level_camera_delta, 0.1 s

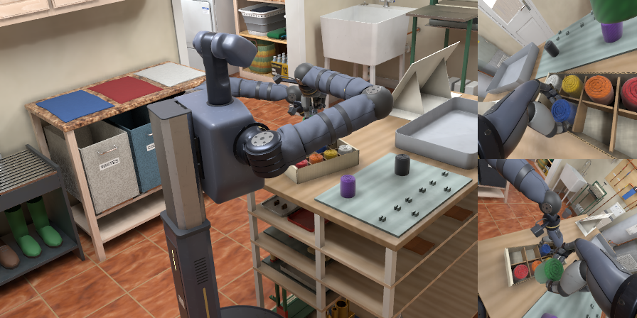R 191 719 1694, 0 100 0, 35 0 94, 46, tips 15 15 124, 24 76 125, 6 76 125, -10 42 56, -22 42 51. L 246 893 1834, 0 100 0, -94 0 35, 46, tips 16 -15 124, 24 -76 125, 7 -76 125, -10 -43 56, -22 -41 51. Base. Camera 973, -4 45 89, 100 9 0

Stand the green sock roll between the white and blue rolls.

R500500500500500500485t501514498i499493499m500492498r500500500l500500500 L500504500500500500486t501485498i498508499m500507499r500500500l500500500 B500500500
